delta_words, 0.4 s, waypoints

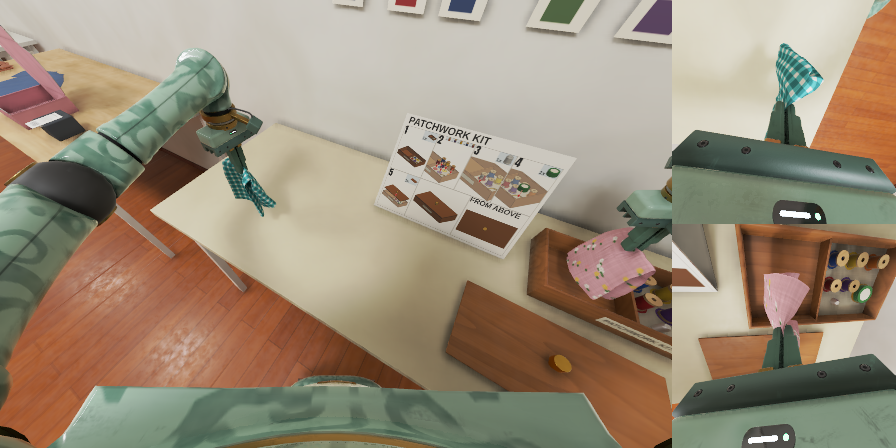R 588 376 235, 21 97 -10, 94 -23 -25, 2. L -248 376 471, -1 100 0, -55 -1 -84, 2. Base. Head 1 53. Camera 594, 0 80 60, 100 0 0

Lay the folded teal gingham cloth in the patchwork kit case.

R right 112 up 1 near 15 tipaway 1 cw 15 tipright 3 close 2 L right 0 tipaway 0 close 2 B500500500
